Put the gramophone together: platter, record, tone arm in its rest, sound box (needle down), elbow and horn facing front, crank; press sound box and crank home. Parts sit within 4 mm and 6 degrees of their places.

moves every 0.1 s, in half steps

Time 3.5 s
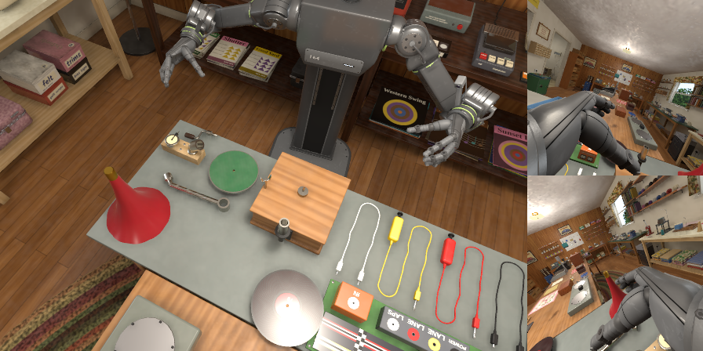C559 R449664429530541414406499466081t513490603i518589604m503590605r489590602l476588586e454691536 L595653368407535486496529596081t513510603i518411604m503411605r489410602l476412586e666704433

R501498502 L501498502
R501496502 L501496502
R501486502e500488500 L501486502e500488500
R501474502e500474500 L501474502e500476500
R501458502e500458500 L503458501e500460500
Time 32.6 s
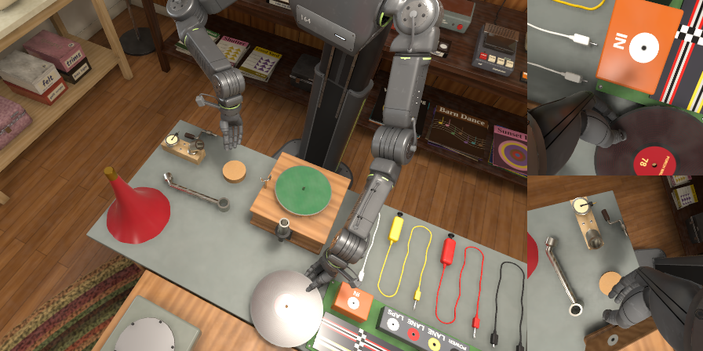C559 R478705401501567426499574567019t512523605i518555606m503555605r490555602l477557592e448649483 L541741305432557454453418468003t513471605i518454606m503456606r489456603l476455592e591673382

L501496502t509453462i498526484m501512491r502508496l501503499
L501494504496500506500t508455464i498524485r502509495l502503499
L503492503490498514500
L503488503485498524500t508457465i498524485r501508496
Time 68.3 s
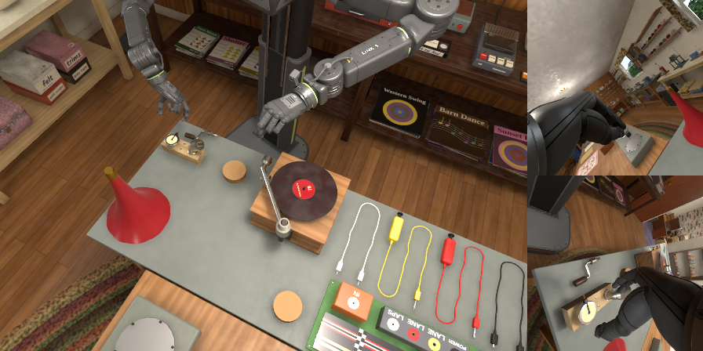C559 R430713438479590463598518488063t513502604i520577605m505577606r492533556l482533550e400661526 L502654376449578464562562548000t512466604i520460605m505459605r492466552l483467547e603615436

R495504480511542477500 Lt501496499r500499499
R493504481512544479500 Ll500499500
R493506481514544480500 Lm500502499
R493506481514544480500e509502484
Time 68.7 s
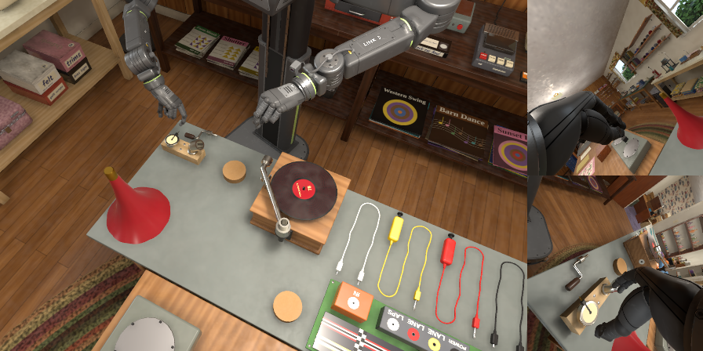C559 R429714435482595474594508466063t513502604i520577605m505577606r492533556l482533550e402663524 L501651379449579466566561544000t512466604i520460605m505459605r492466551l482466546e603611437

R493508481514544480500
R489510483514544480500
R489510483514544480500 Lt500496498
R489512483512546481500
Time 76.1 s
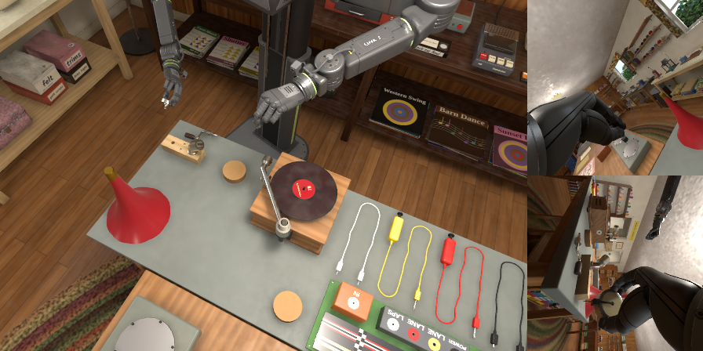C559 R420726468460547421565453440042t513512605i520566605m506566605r491536547l482535543e410669574 L501651379449579466566561544000t512466604i520460605m505459605r492466551l482466546e603611436

R504454600460532519500
R503442599464536519500
R507432595467540520500
R508424593471542521500
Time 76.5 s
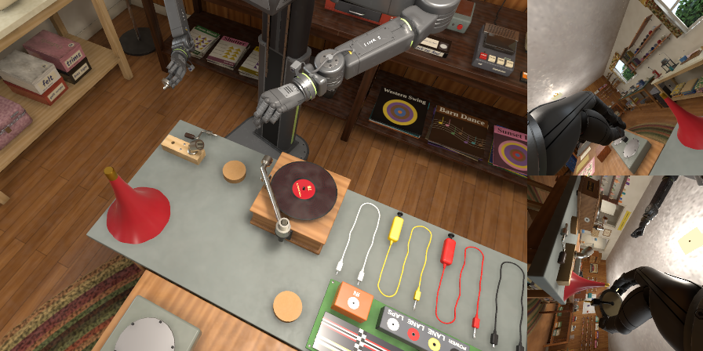C559 R420717483443527422559447439042t513512605i520566605m506566605r491536547l482535543e416666586 L501651379449579466566561544000t512466604i520460605m505459605r492466551l482466546e603611436

R510418588476544523500
R511416579483546523500
R510420569487546524500
R508434552491542522500
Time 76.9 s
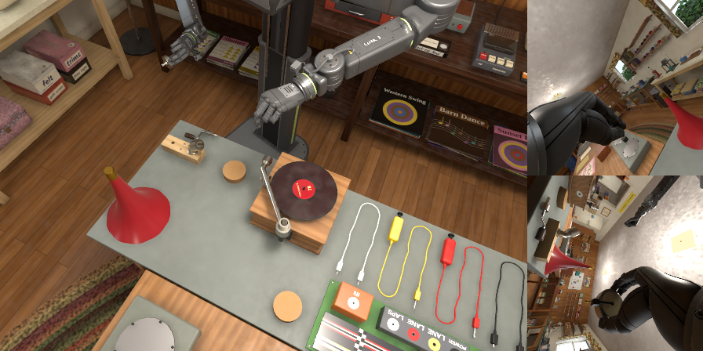C559 R421704497424511436550447432042t513512605i520566605m506566605r491536547l482535543e421662595 L501651379449579466566561544000t512466604i520460605m505459605r492466551l482466546e603611436

R505450538494534519500
R504468522496522512500
hold
hold
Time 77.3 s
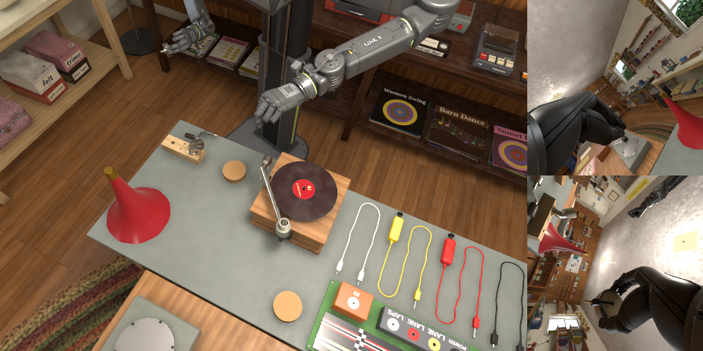C559 R421697502415503447544449426042t513512605i520566605m506566605r491536547l482535543e424661598 L501651379449579466566561544000t512466604i520460605m505459605r492466551l482466546e603611436

hold
R501500502
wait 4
R500500500 Li499500500
hold
hold
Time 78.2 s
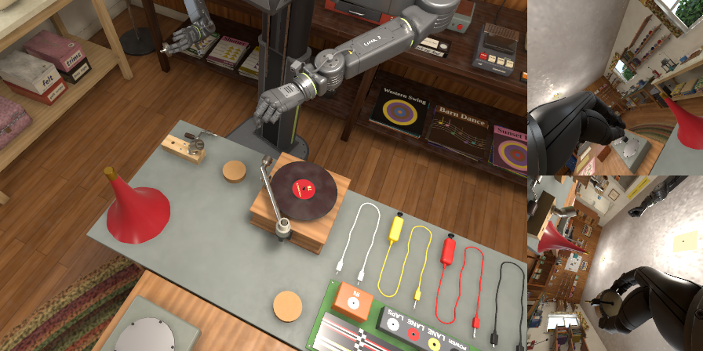C559 R421697502415503448544448426042t513512605i520566605m506566605r491536547l482535543e425662598 L501651379449579466566561544000t512466604i520459605m505459605r492466551l482466546e603611436

B500502502
Lt500496499 B501509507
Rt503528492i498485497 Li500501499 B503518516
B505529525
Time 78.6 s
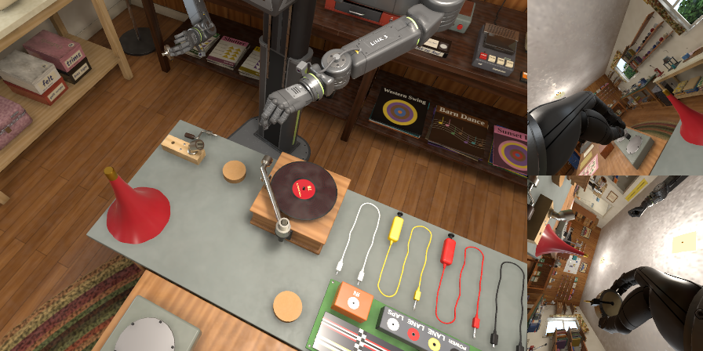C559 R424698496416503445546448428042t513512604i520566605m506566605r491536547l482535543e425662594 L508650376451579464565561546000t512466604i519460605m505459605r492466551l482466546e607611436

B506538533
B506547539
B507554546
B507559551
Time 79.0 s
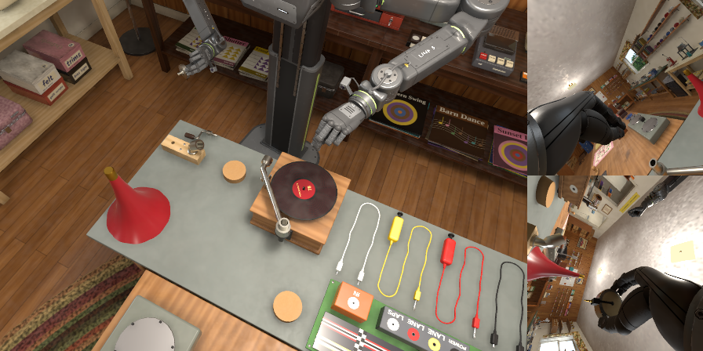C559 R442698471424503436554448434042t514512604i520566605m506566605r491536547l482535543e431662570 L539651361455579459559561553000t512466604i519460605m505459605r492466551l482466546e628611433

B508563555
B508566557
B508568558
B507567557
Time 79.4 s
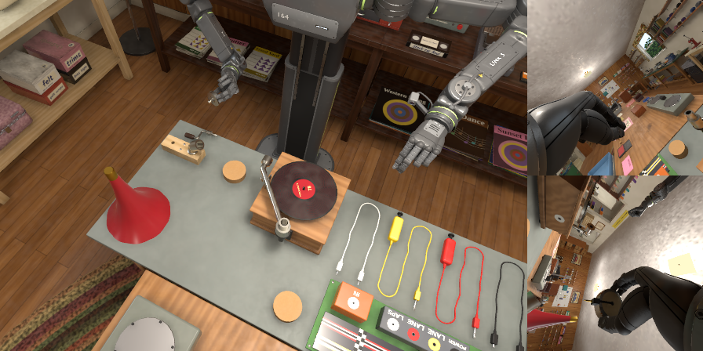C559 R471698441435503424564448443042t514512604i520566605m506566605r491536547l482535543e443662538 L585651348462579452549561562000t512466604i519460605m505459605r492466551l482466546e660611434

B507565555
B507561553
B507556548
B506549543
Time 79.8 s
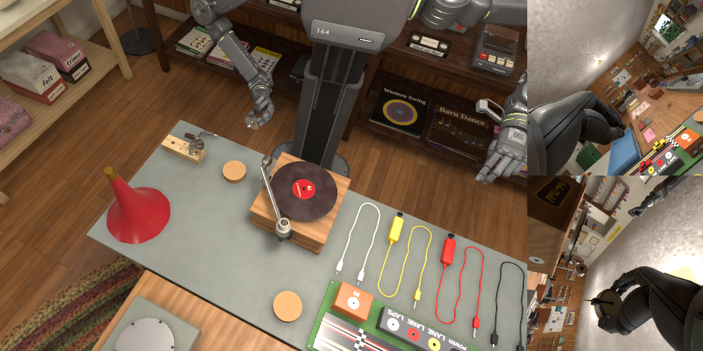C559 R501697418447503415572449453042t514512604i520566605m506566605r491536547l482535543e459662509 L627651343469579447540561569000t512466604i519460605m505459605r492466551l482466546e690611439

B506541536
B505533529
B504523520
B502513511
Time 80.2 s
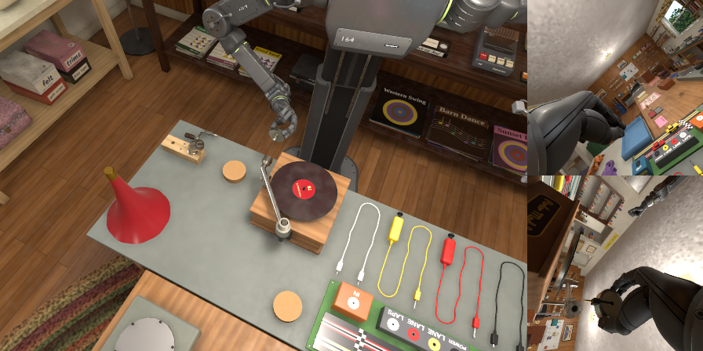C559 R518697408453503412575449459042t514512604i520566605m506566605r491536547l482535543e470662494 L649651343473579445534561571000t512466604i519460605m505459605r492466551l482466546e706611444

Rt501528493
hold
hold
hold
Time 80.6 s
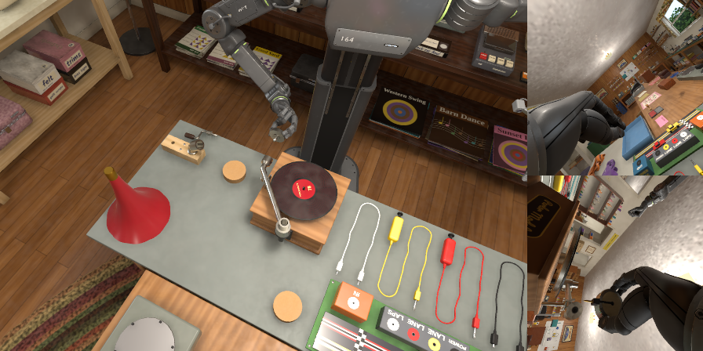C559 R517698408453503412575448459042t513512604i520566605m506566605r491536547l482535543e471662493 L648650343474579445534561571000t512466604i519460605m505459605r492466551l482466546e707611444

hold
R503518503 L480514499
R502538506500502500500 L451530500i501499500
R501554504 L418550502500502500500t500496498
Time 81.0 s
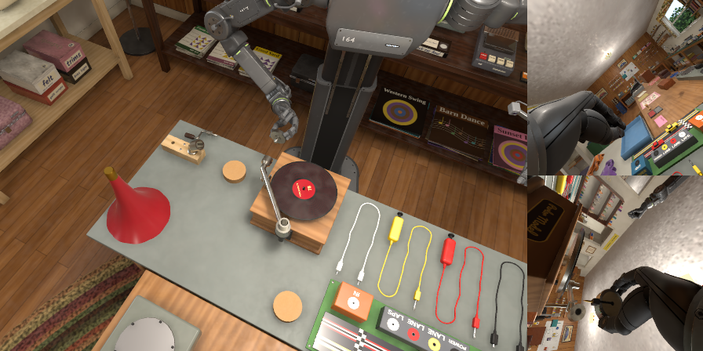C559 R518701409453503412575449459042t513512604i520566605m506566605r491536547l482535543e472663493 L645653343473579445534561571000t512466604i520460605m505459605r492466551l482466546e707613443

R503556501 L398564505497506499500
R504540499 L388572508495514498500i500499500
R504524499500500500500 L383576512490524497500
L383576518489532498500
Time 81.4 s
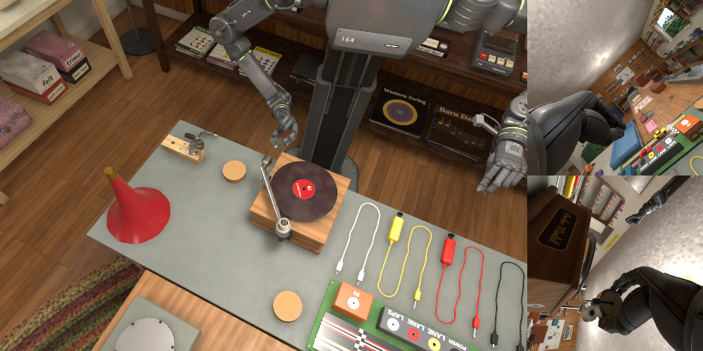C559 R518707408453503412575448458042t513512604i520566605m506566605r491536547l482535543e476667492 L628664344470578445540563567000t512466604i520461605m505459605r492466551l482466546e706618430

L382576525486536497500t500496499
L380574532486540497500
L381570536485542495500
L381568542485544495500
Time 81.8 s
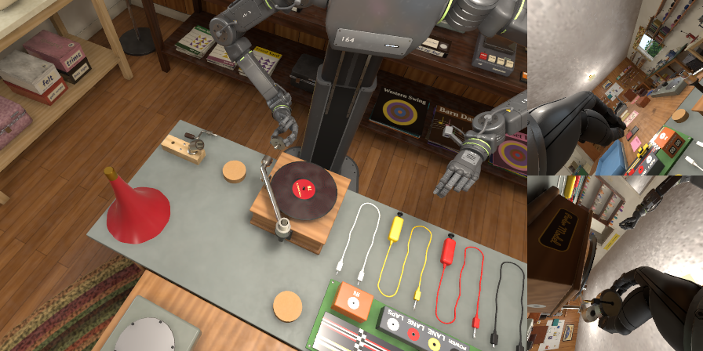C559 R519707408453503412575448458042t513512604i520566605m506566605r491536547l482535543e476667492 L612675347462575446552566554000t512466604i520461605m505459605r492466551l482466546e700624415

L383566546485544495500e446550420
L385566552485546495500e446548426
L387564558485546495500
L388560561485546495500
